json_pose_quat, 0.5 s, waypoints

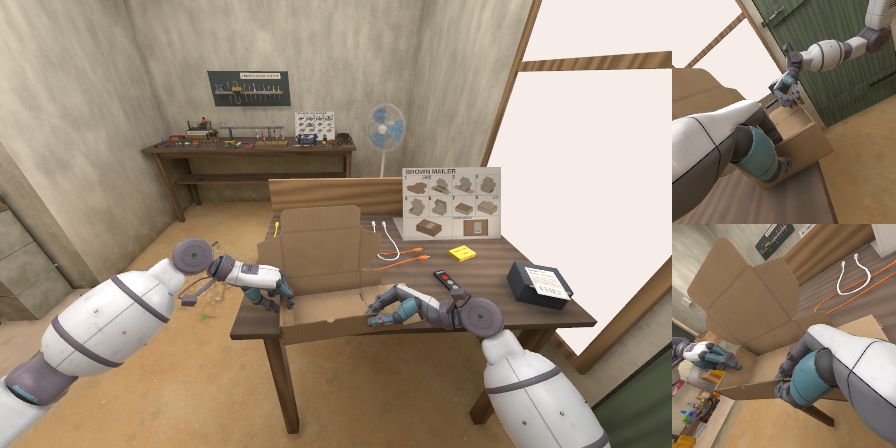R 638 -94 877, -23 90 -37, 97 18 -15, 0, tips 21 44 153, 30 61 153, 6 64 154. L 669 151 879, 5 -30 -95, -15 94 -30, 0, tips 22 -49 152, 23 -82 155, 9 -56 79. Base. Head 0 31. Camera 226 0 1412, 85 0 -52, 0 -100 0
{"right": {"position": [0.638, -0.094, 0.877], "rotation": [0.469, -0.559, -0.609, -0.310], "gripper": 0.000, "thumb": [0.021, 0.044, 0.153], "index": [0.030, 0.061, 0.153], "middle": [0.006, 0.064, 0.154]}, "left": {"position": [0.669, 0.151, 0.879], "rotation": [0.013, -0.080, 0.985, -0.153], "gripper": 0.000, "thumb": [0.022, -0.049, 0.152], "index": [0.023, -0.082, 0.155], "middle": [0.009, -0.056, 0.079]}, "base": [0.000, 0.000, 0.000], "head": [0.000, 0.550]}

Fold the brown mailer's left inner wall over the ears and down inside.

{"right": {"position": [0.638, -0.094, 0.876], "rotation": [0.470, -0.560, -0.609, -0.309], "thumb": [0.024, 0.068, 0.144], "index": [0.029, 0.051, 0.148], "middle": [0.007, 0.052, 0.148]}, "left": {"position": [0.669, 0.149, 0.880], "rotation": [0.007, -0.081, 0.992, -0.096], "gripper": 0.001, "thumb": [0.022, -0.049, 0.151], "index": [0.023, -0.084, 0.155], "middle": [0.009, -0.056, 0.078]}}
